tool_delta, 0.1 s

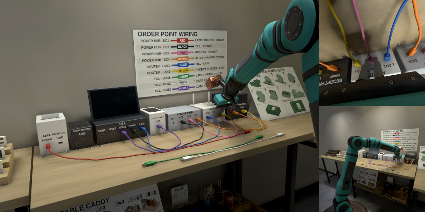R 272 279 1161, -26 81 53, -90 0 -44, 12. Camera 330, -1 19 98, 100 5 0

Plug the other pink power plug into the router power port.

R501501499499500499517
